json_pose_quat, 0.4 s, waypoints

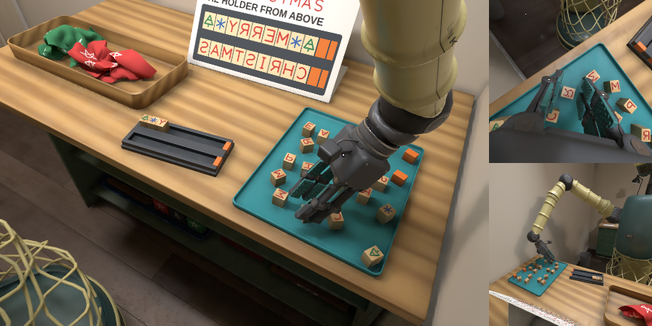R 686 -360 51, -44 21 -87, 43 90 0, 35. Base. Camera 395 -594 523, 38 57 -73, 84 -54 1
{"arm": {"position": [0.686, -0.360, 0.051], "rotation": [0.244, -0.215, -0.944, -0.054], "gripper": 0.035}, "base": [0.000, 0.000, 0.000]}

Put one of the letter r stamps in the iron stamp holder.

{"arm": {"position": [0.686, -0.359, 0.048], "rotation": [0.245, -0.215, -0.944, -0.054], "gripper": 0.017}}
